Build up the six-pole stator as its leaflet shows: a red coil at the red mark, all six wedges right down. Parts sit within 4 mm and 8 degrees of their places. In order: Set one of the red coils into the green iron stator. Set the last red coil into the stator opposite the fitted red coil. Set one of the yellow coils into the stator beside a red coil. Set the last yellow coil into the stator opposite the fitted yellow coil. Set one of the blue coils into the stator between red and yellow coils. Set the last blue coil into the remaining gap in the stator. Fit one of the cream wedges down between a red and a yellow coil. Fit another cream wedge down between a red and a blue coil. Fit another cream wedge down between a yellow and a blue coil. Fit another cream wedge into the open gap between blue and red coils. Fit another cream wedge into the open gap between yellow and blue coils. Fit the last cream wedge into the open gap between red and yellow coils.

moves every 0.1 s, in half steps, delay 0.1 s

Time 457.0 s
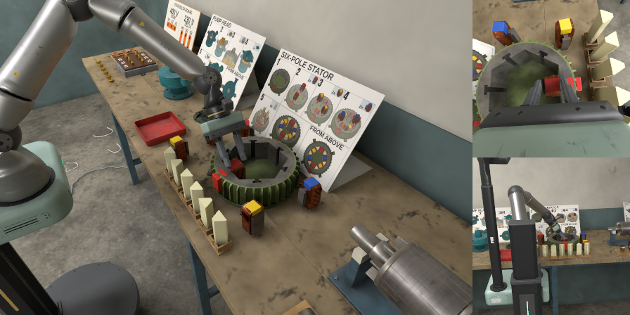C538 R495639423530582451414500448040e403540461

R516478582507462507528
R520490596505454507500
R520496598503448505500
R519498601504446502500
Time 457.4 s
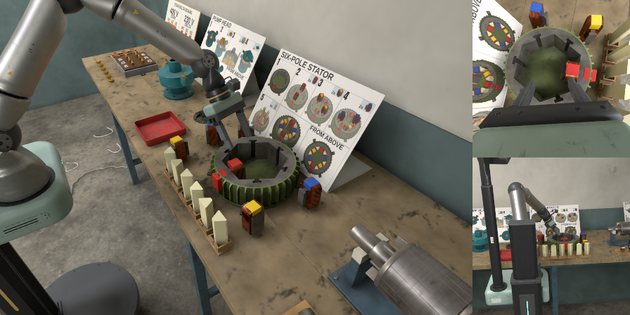C538 R498632442539585465435499424068e399534457

R520498598503446498500
R520498598501446494500
R520498598498448494500
R518502595497454492500
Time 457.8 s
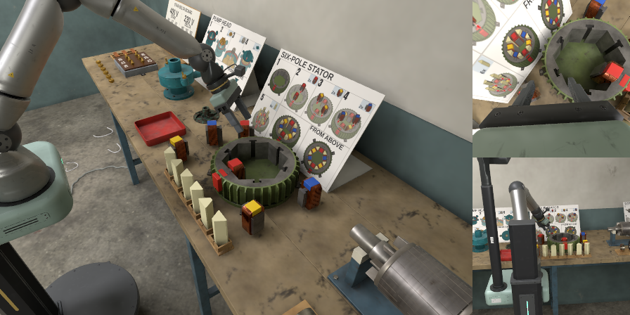C538 R503632464551585485471501404068e399533455

R516510586499460491500
R509522555499474496500
R504532519500490497500
R501522504
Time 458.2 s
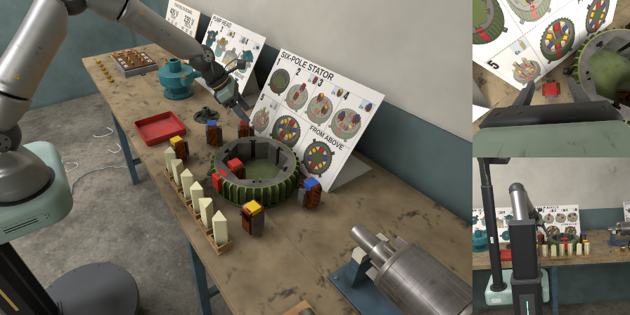C538 R505635479557582497495500400068e401535457

R498506501500498500500
hold
hold
R500524500501502502500
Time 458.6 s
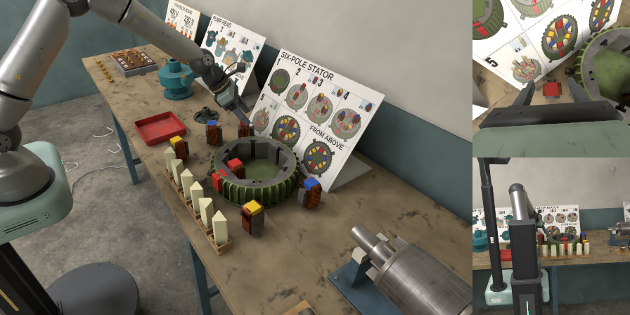C538 R505637480557582498497500400068e401536458

R500544500
R501544502
R498530501
R498518501
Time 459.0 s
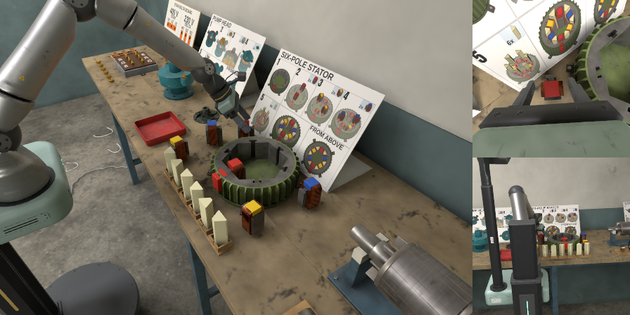C538 R505645480557582498496500400068e404540460

R500508500
R500502500
R500500500500500500460
R500500500500500500460
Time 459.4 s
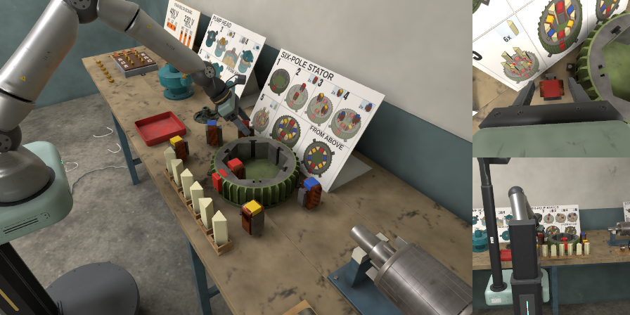C538 R505646480557582498496500400067e404541461

R500500500500500500460
R500500500500500500490
R500500500500500500490
R500500500500500500490
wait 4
R501466502500496500500
R501430502500490500500
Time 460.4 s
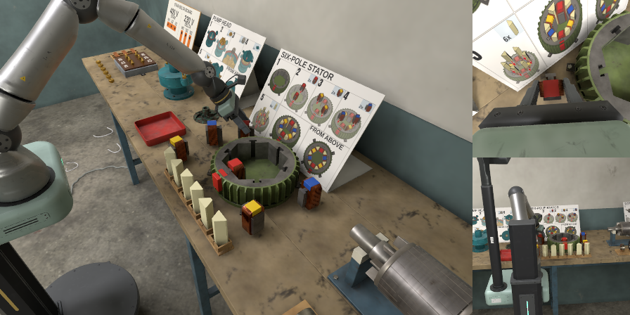C538 R505646480557582498496500400048e404541461

R505400497502482499500
R507396485502478499500
R520408462502474499500
R529432441499472498500
